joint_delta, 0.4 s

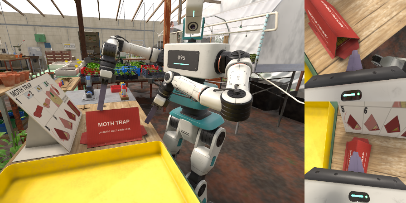R joints 109 31 -107 95 -88 71 88, 553 -120 146, 30 7 -95, -39 -90 -19, 0. L joints 69 26 -86 129 -127 78 48, 342 -36 46, 25 -39 -89, -81 -59 4, 0. Torso joints 370. Base. Camera 807 537 403, -62 -72 -32, -76 65 1

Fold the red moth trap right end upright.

R492496494498498497502500 L538512482468585438293501 T499
